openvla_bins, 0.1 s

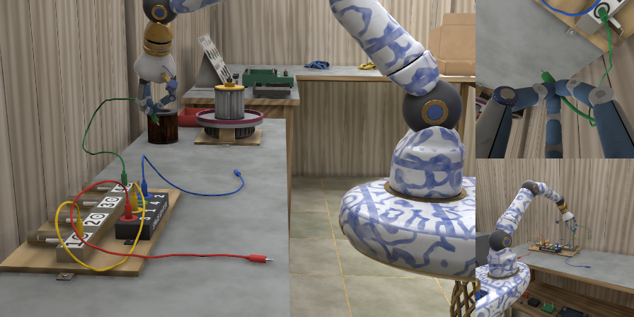R -197 -116 1331, -17 77 62, -98 -15 -9, 0, tips 0 -7 144, 8 3 144, -8 3 144. Base. Camera 441, 0 -97 -26

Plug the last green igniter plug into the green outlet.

127 134 110 120 132 142 0 128 128 128 128 128 128 128 128 128 128 128 128
